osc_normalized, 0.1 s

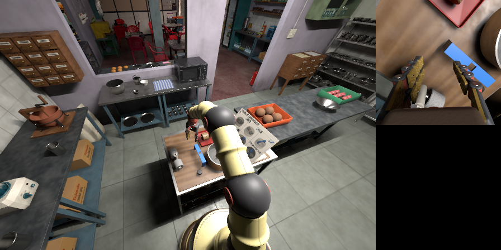R 704 136 192, 0 -1 -100, -50 -87 1, 58. Base. Camera 62 192 1026, 69 -2 -72, -3 -100 0

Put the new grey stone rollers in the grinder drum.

[-0.074, 0.099, 0.005, 0.000, -0.001, -0.110, 0.12, 0.000, 0.000, 0.000]
